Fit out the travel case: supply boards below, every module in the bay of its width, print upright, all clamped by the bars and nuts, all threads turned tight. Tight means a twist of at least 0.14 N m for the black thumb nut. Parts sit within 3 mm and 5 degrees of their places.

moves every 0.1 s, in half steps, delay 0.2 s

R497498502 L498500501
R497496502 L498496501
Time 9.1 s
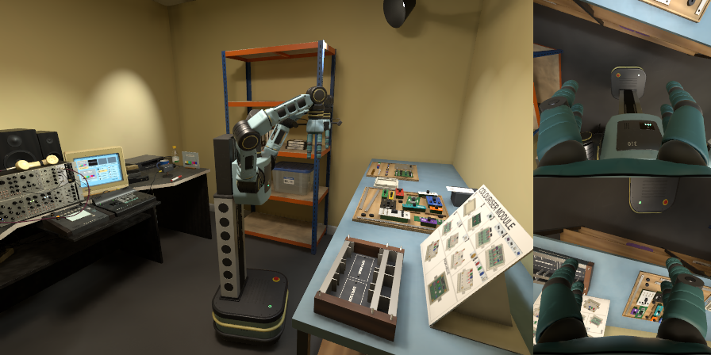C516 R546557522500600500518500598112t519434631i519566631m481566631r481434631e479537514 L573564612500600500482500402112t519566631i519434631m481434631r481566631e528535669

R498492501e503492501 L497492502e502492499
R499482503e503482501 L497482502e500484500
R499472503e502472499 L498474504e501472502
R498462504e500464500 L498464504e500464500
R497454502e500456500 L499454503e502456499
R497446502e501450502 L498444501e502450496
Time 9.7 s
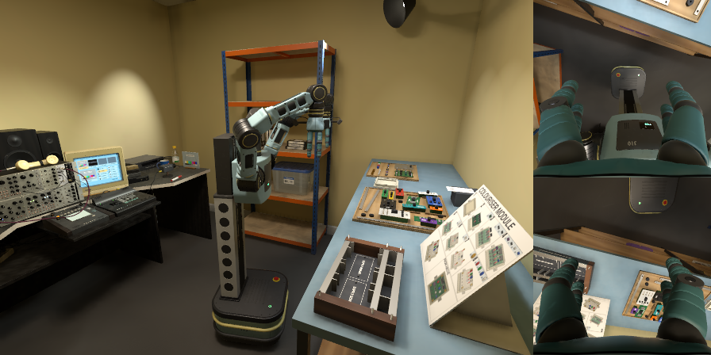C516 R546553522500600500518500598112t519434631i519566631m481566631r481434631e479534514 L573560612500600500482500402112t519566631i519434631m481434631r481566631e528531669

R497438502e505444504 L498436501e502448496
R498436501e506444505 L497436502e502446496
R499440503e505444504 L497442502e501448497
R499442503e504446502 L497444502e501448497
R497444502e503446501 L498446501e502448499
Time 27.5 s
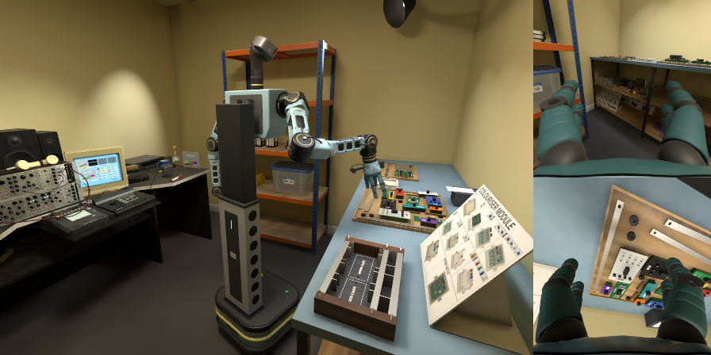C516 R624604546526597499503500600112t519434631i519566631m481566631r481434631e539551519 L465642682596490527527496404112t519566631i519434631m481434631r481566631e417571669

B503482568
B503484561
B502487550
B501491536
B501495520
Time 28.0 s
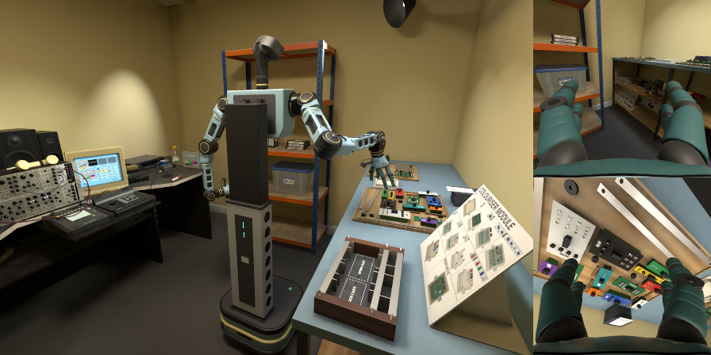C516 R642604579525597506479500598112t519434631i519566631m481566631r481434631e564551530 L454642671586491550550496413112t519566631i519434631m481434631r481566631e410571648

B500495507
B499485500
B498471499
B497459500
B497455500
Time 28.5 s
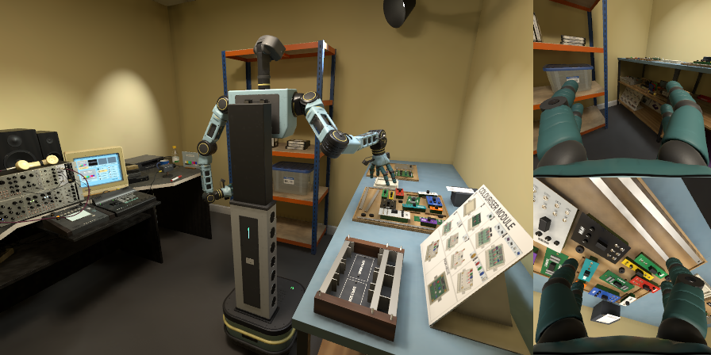C516 R648603579526596506477500597112t519434631i519566631m481566631r481434631e573551530 L459642667585490552552496415112t519566631i519434631m481434631r481566631e415571642

B497458500
B498469500
B499484500
hold
hold
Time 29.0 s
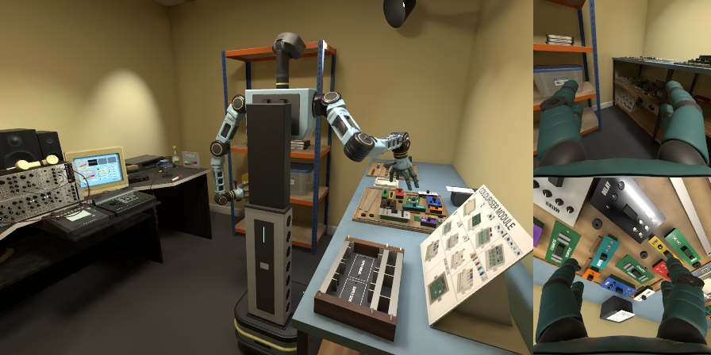C516 R665605569525597507477499597112t519434631i519566631m481566631r481434631e588551521 L475641658585491552552497415112t519566631i519434631m481434631r481566631e431571633

hold
hold
hold
hold
hold
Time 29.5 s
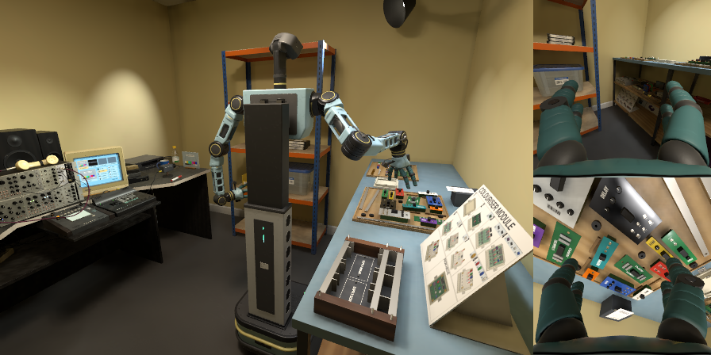C516 R663604570525597506477500597112t519434631i519566631m481566631r481434631e588551521 L474642659585490552552497415112t519566631i519434631m481434631r481566631e431571633

hold
hold
E487502
E461505
E426510
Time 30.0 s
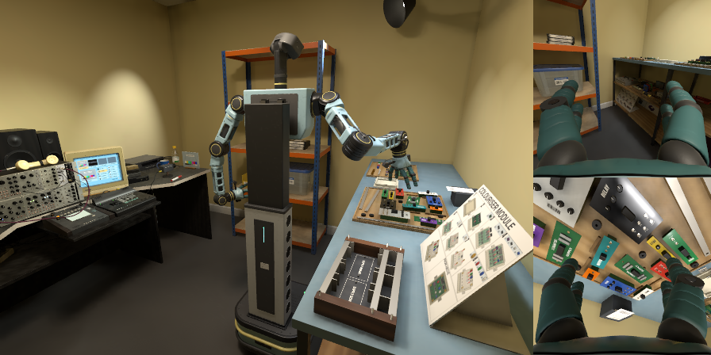C516 R663604570525597506477500597112t519434631i519566631m481566631r481434631e588551521 L474642659585490552552496415112t519566631i519434631m481434631r481566631e431571633

E394514
E370517
E361518
E366518
E387515
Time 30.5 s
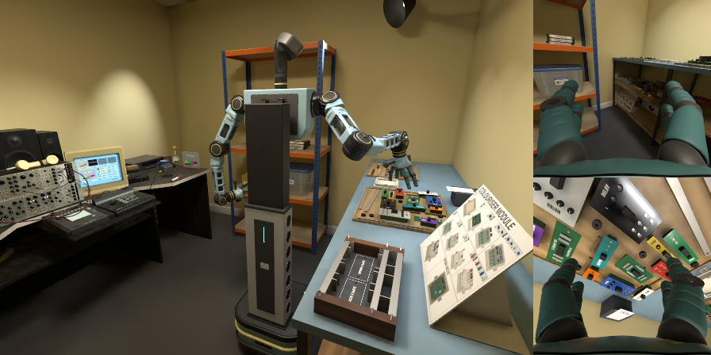C516 R663604570525597506477500597112t519434631i519566631m481566631r481434631e588551521 L474642659585490552552496415112t519566631i519434631m481434631r481566631e431571633

E419511
hold
hold
hold
hold
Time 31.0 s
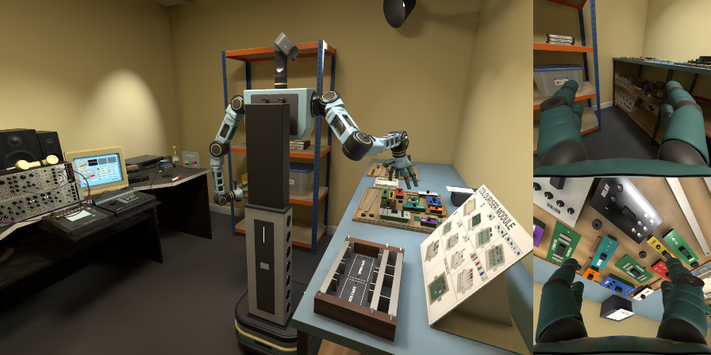C516 R663604570525597506477500597112t519434631i519566631m481566631r481434631e588551521 L474642659585490552552496415112t519566631i519434631m481434631r481566631e431571633

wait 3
R515508510500488500500t500511500i500489500m500489500r500511500
R533518524500476500500t500512500i500488500m500488500r500512500
R559532542500456500500t500511500i500489500m500489500r500511500
R577544556500442500500t500511499i500490499m500490499r500510499
R591552567500430500500t500511500i500489500m500489500r500511500
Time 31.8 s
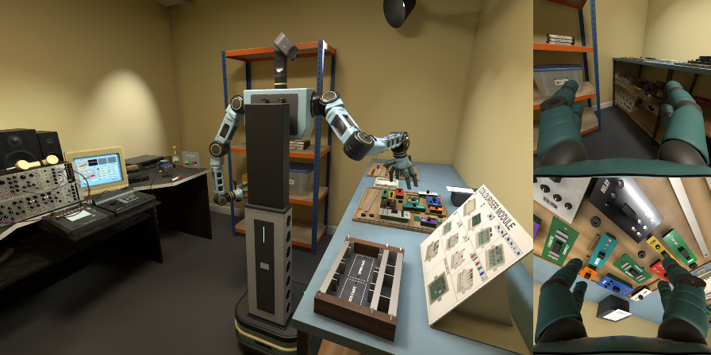C516 R666606572524597508469500595096t519444631i519557632m481557632r481443632e594551523 L474642659585490552552496415112t519566631i519434631m481434631r481566631e431571633

R596556569500426500500t500511500i500489500m500489500r500511500
R592552564499430498500t500512500i500488500m500488500r500512500
R581546555501438498500t500512500i500489500m500489500r500511500
R563538541501452496500t500512500i500489500m500489500r500511500
R543532528501466496500t500512500i500488500m500488500r500512500
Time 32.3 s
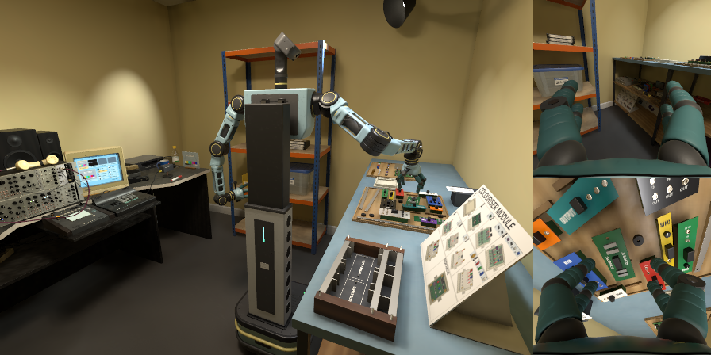C516 R685618586516597519427499569064t519461631i519542631m481542631r481458631e615548536 L474642659585490552552496415112t519566631i519434631m481434631r481566631e431571633

R523520515t500512500i500488500m500488500r500512500
R510508506499492498500t500512500i500488500m500488500r500512500
R501502502t500506500i500487500m500487500r500513500
Rt500505500i500494500m500494500r500506500
Ri500494500m500494500r500506500
